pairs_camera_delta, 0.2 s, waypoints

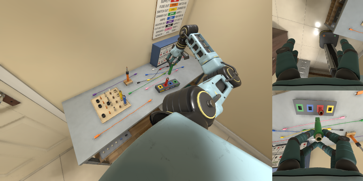R 260 -205 679, -10 50 86, -89 34 -30, 14, tips 19 -13 130, 19 17 131, -19 6 127, -19 -6 127. L -433 248 171, 0 65 76, 62 -60 51, 112, tips 19 66 131, 19 -66 131, -19 -66 131, -19 66 131. Base. Head -52 50. Camera 619, 0 -65 -76

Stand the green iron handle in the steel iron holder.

R: position x=+59 y=-3 z=+21 rotation rx=-0.1 ry=+1.5 rz=+1.0 grip=-14 thumb thumb_x=+0 thumb_y=+14 thumb_z=-6 index index_x=+0 index_y=-22 index_z=-10 middle middle_x=+0 middle_y=-11 middle_z=-6 ring ring_x=+0 ring_y=+11 ring_z=-6 | L: position x=+0 y=+0 z=+0 | base forward=+0 left=+0 turn_left=+0.0 | head pan=+0.1 tilt=+0.0
